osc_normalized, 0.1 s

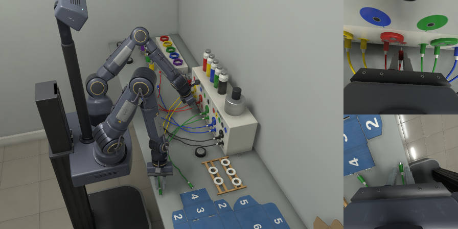R 250 -349 47, -6 -25 -97, -97 23 0, 21. L 595 137 59, 47 0 -88, -1 -100 0, 12. Base. Camera 19 -1293 1301, 22 73 -65, 96 -29 0

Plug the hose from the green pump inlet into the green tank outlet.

[0.001, 0.003, -0.048, 0.001, 0.000, 0.024, 0.62, 0.032, 0.000, -0.004, -0.006, -0.004, -0.001, 1.00, 0.000, 0.000, 0.000]
